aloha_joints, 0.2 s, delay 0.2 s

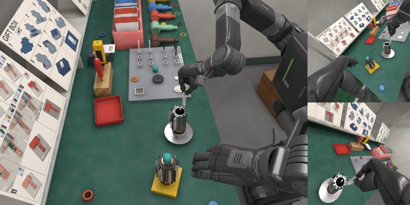R joints 126 4 -106 91 -90 102 -55, 467 -7 232, 8 -4 -100, 69 -72 9, 0, tips 15 39 124, 17 51 125, 7 45 63, -10 43 56, -22 42 51. L joints 94 64 -45 88 101 -100 4, 436 351 333, -9 -15 -98, -86 50 0, 96, tips 15 12 123, 21 -106 124, 4 -106 125, -13 -107 122, -28 -104 102. Torso joints 321. Base. Camera 594 593 840, -1 -67 -74, -100 6 -3
[1.639, 1.111, -0.790, 1.534, 1.765, -1.752, 0.064, 1.00, 0.015, 0.012, 0.123, 0.021, -0.106, 0.124, 0.004, -0.106, 0.125, -0.013, -0.107, 0.122, -0.028, -0.104, 0.102, 2.200, 0.070, -1.847, 1.581, -1.573, 1.778, -0.967, 0.00, 0.015, 0.039, 0.124, 0.017, 0.051, 0.125, 0.007, 0.045, 0.063, -0.010, 0.043, 0.056, -0.022, 0.042, 0.051, 0.321, 0.000, 0.000, 0.000]

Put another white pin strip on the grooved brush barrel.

[1.639, 1.111, -0.790, 1.534, 1.765, -1.752, 0.063, 1.00, 0.015, 0.012, 0.123, 0.021, -0.106, 0.124, 0.004, -0.106, 0.125, -0.013, -0.107, 0.122, -0.028, -0.104, 0.102, 2.142, 0.161, -1.903, 1.777, -1.746, 1.562, -1.076, 0.00, 0.018, 0.051, 0.119, 0.019, 0.039, 0.121, 0.007, 0.045, 0.063, -0.010, 0.043, 0.055, -0.021, 0.042, 0.051, 0.321, 0.000, 0.000, 0.000]
